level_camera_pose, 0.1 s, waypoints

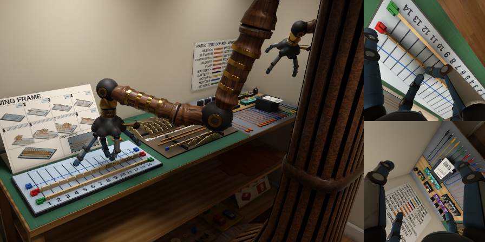R 609 391 1828, -2 77 64, -75 41 -51, 195, tips 0 -110 179, 109 0 179, 0 109 179, -109 0 179. L -258 650 1097, -1 100 1, 66 2 -75, 11, tips 0 15 179, 139 0 163, 0 -15 179, -142 0 161. Base. Camera 1483, 2 40 92, 100 -5 0
R652598707498577564425541449195t500500500i500500500m500500500r500500500 L435662524499600501566502425011t500500500i500500500m500500500r500500500 B500500500

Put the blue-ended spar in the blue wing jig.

R652598707499577564425542448195 L465657548500600501566501425013t500501500i506500495m500499500r495500495 B500499500
